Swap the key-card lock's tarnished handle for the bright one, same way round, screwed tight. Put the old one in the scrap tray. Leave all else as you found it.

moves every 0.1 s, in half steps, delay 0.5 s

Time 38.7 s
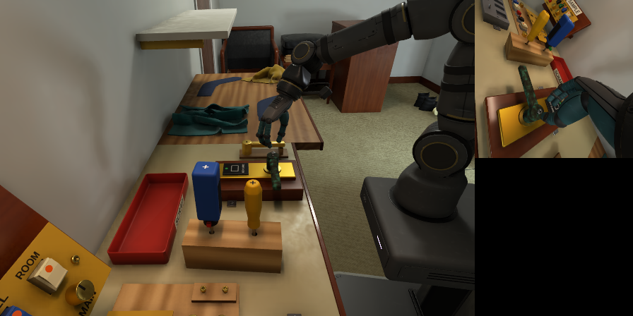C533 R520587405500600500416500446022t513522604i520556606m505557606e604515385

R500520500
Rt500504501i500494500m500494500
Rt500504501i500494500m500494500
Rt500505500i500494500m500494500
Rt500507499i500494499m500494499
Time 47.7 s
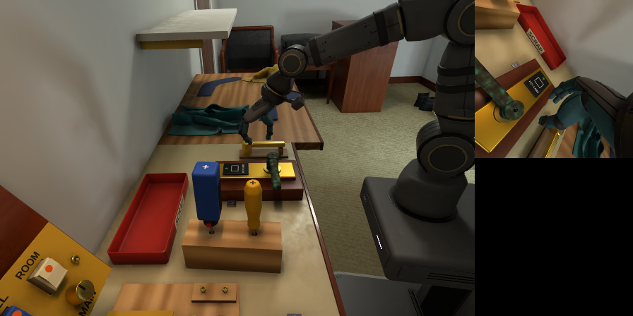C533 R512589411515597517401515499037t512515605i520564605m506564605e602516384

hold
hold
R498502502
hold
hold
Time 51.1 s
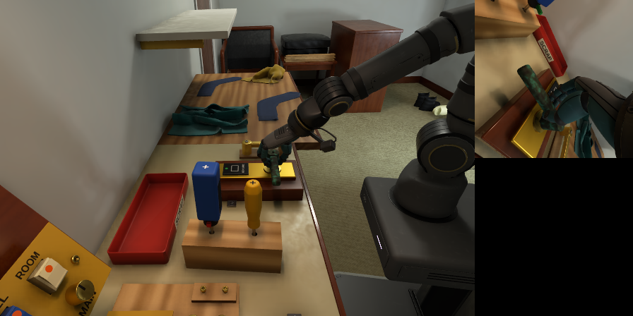C533 R519595395501595530400500503014t513525604i519553605m504552605e616515375

R365516487510488499500
R358524485510488501500
R356526485510488501500
R356528485510488501500
R358526485510486501500
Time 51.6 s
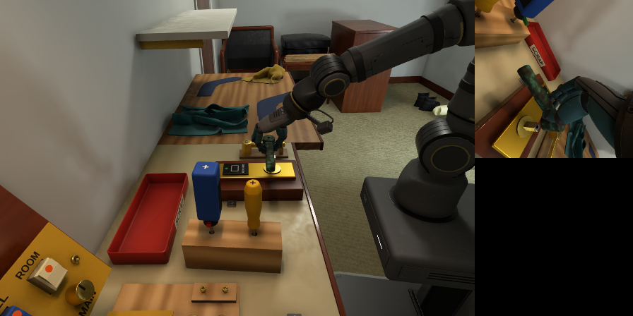C533 R514585395501595531400500502014t513526604i519553605m504552605e614515377

R358526485510486503500
R358526485512486503500t501522491m500488494
R358526485512486503500
R360528485512488503500
R381538487508490501500
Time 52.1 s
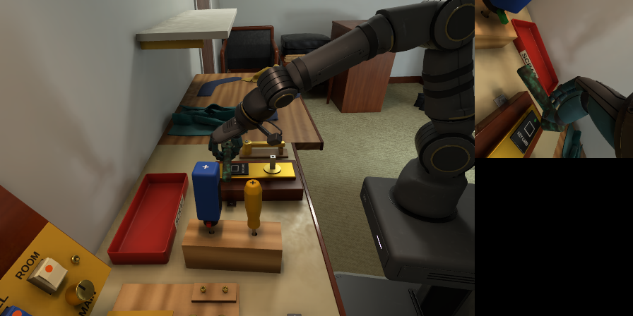C533 R487589392499593537400501495014t513526604i519553605m504552605e588519386

R405546491506492502500
R441548495504494502500
R470540496
R490526499
hold
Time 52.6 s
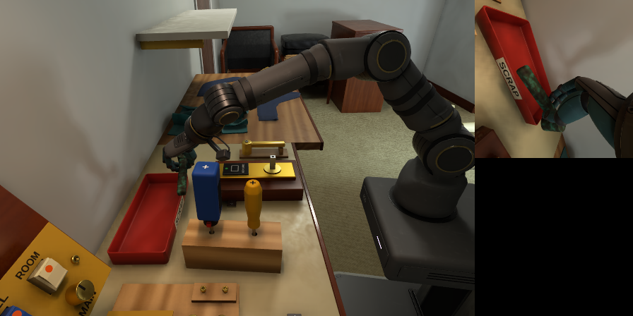C533 R460594390495590544401502486014t513525604i519553605m504552605e564535388

hold
Rt500522491
hold
hold
hold
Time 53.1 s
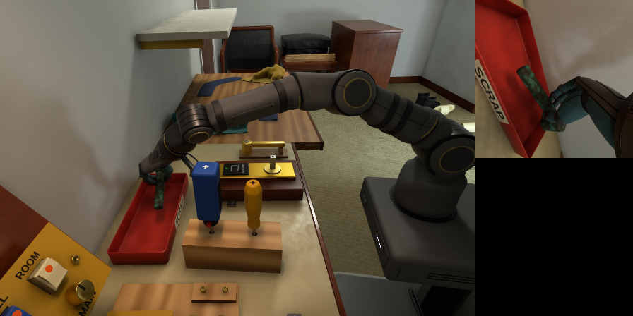C533 R447603389493589546402502483014t513525604i519553605m505552605e553550386

hold
hold
hold
hold
hold
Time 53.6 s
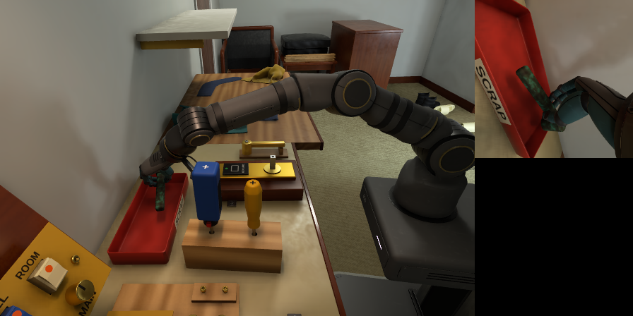C533 R448604389493589546402501483014t512525604i519552605m505552605e553550386

hold
R502506500500498500500
R504516500498496500500
R506536500496494502500
R506548500494492502500
R504548500
R502538500
R502522502
Re497506510
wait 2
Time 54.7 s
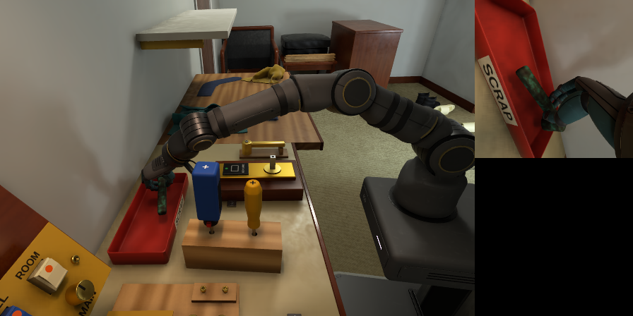C533 R448608388491589545402500480014t512525604i519552605m505552605e553549387

hold
hold
Rt500517495i499491497m500491496
Rt500506499i500497499m500497499
Rt500499500i500501500m500501500
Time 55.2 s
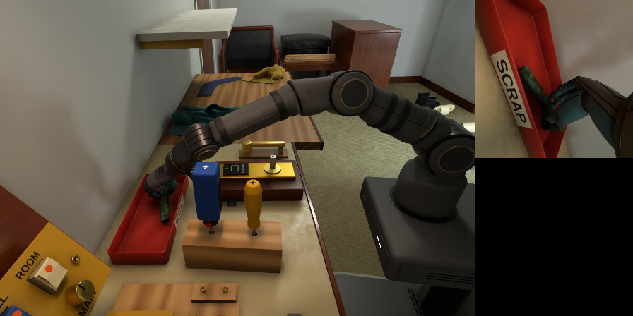C533 R448613388490590543402500478014t512525604i519552605m505552605e553550388

Ri500502500
Rt500499499i500502500m500502500
R502494500t500499500i500503500m500502500
R502486498t500495500i500506500m500506500
R502472496t501493500i500507500m500508500
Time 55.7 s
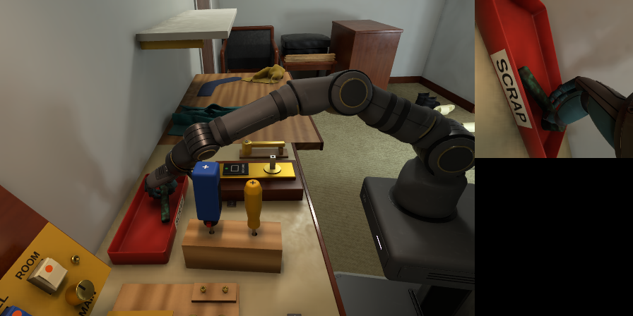C533 R448613388490590543402500478015t512524605i519552605m505552605e553551389

R506446494t501495500
R511420491502498498500t501499500i500501500m501502500
R538400493506490494500t500497500i500504500m501504500
R564392497511480489500t500497500
R594398503517472485500m500503500
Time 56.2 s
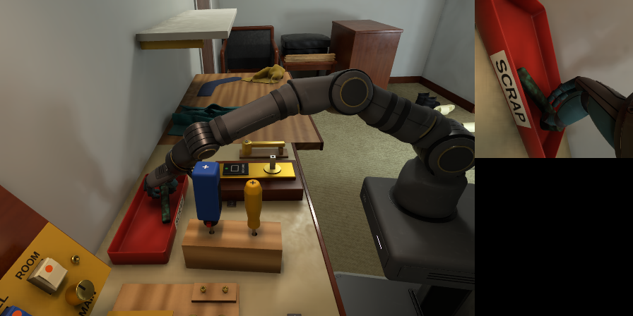C533 R448613388490590543402500478023t512521604i520557605m505556605e553550388

R613404505519466480500
R623412506520464478500
R625416510522462476500
R627418512522460476500
R628420516522460476500
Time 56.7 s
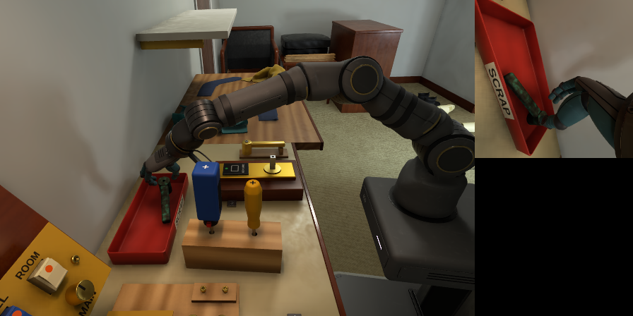C533 R452599387490589545403502475036t512515604i520564605m506564605e558543389

R628426524518458478500
R627436534516456479500
R622454549511454481500
R613472561505452484500
R600494576497450486500
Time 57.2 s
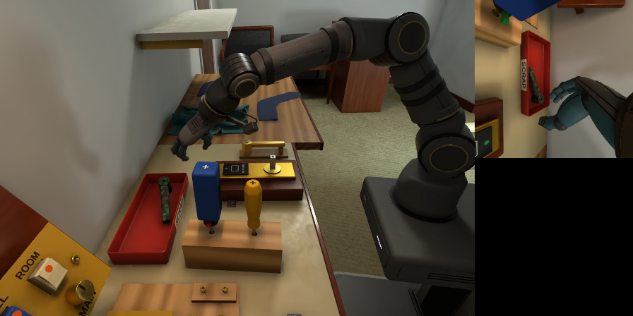C533 R474581388489583554413519454039t512514604i520565605m505565605e577526393

R587510589491450491500
R572528603483452493500
R559544612480454496500
R546560619474456498500
R538572623472456500500
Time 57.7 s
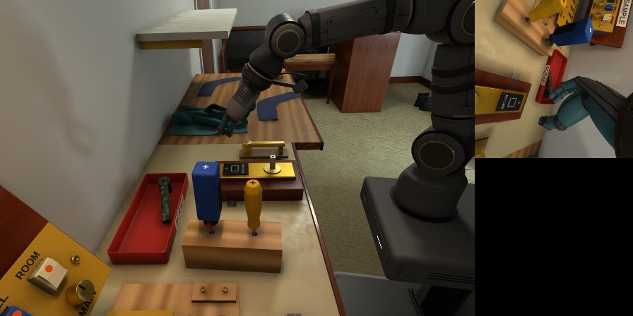C533 R498569395483579558433535434039t512514604i520565605m505565605e599516385

R532578626470458500500
R528582626468460501500
R526584626468460501500e460562656
R524586623468462501500
R515588607474466500500
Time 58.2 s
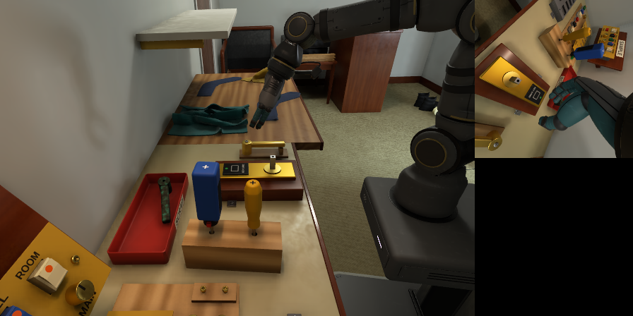C533 R512574413470586543460529413039t512514604i520565605m505565605e604515384

R504588582480474500500
R494576551
R488558525
R489534509
R494516502500500500500
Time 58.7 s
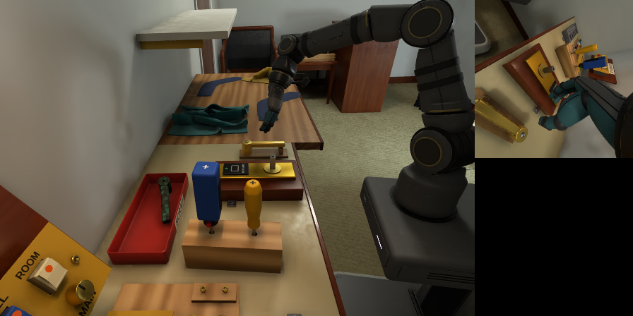C533 R517590436462591514486509401039t512514604i520565605m505565605e596524410

hold
hold
hold
hold
hold
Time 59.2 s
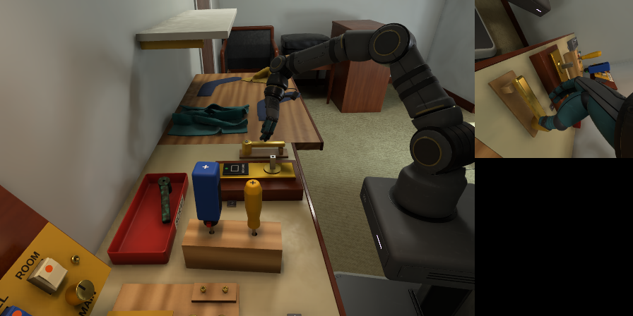C533 R517604446461592501497500400039t512514604i520565605m505565605e590536425

R498500498
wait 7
R494514500
R488528499
R484538497
R484536497t500504500i500498500m500497500
R488528497t500506500i500495500m500495500
R492520499m500495500
Rt500505500i500495500m500495500
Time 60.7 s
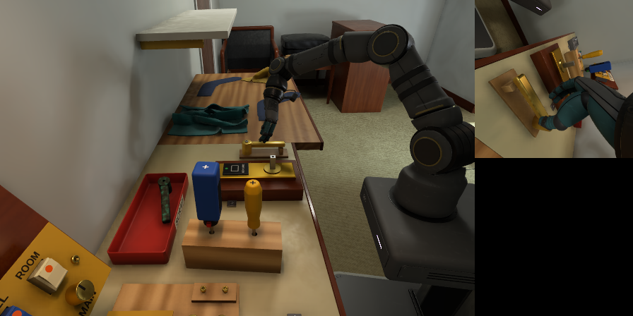C533 R517605446461592501497500400039t512514604i520565605m505565605e590536425

Rt500504500i500495500m500495500
Rt500504500i500495500m500495500
R498500500t500504500i500495500m500495500
Rt500504500i500495500m500495500
Rt500499500i500495500m500495500
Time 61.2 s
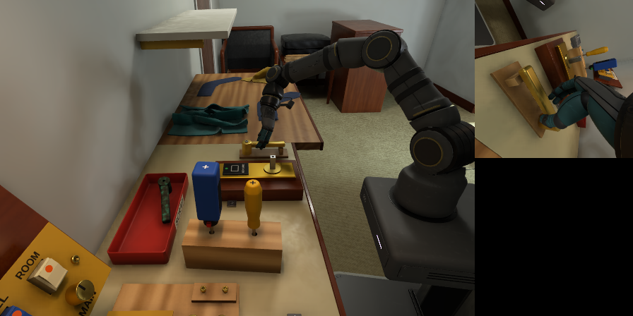C533 R514611446461592501497500400030t512518604i520561605m505561605e588539427

Ri500495500m500499500
Rt501508498i500497499m500497498
Rt502518495i499495498m500494497
R500496500t502523492i499493497m499491496
R500490500t502521493i499492497
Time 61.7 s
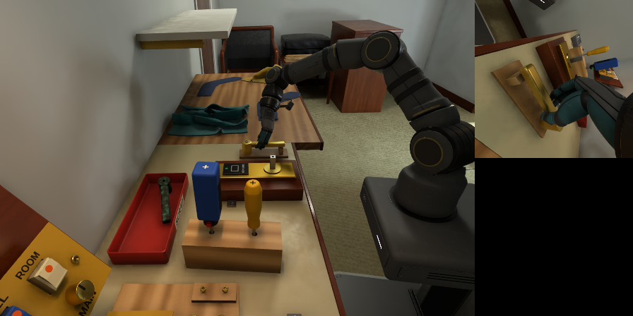C533 R514612446461592501497500400018t513523605i520554605m505554605e588540427

R500480500i499491497
R500468500m500490496
R500452500
R498436496500502500500
R483428483502514500500
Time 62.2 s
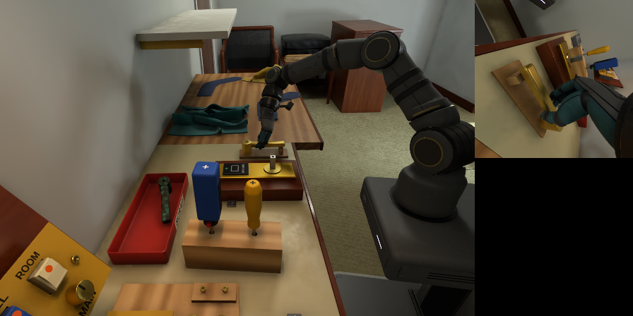C533 R514612446461592501497500400015t513524604i520552605m506552605e588540427

R467428464504528498500
R454440449506540498500
R447450442506546496500
R445458440506550496500
R443462438506550496500
